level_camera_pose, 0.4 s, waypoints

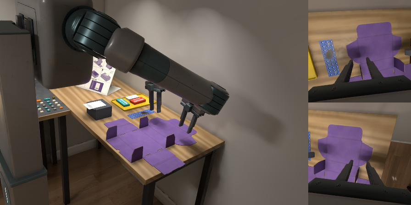R 233 671 1178, -12 98 14, 64 18 -75, 52. L 74 671 1364, 11 98 -14, 64 -18 -75, 52. Base. Camera 766, 4 42 91, 100 -10 0
R558668545488598514564518425052 L519668591511598486564482425052 B500500500

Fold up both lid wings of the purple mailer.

R572687547496600505565507424052 L523687604505600494565493424052
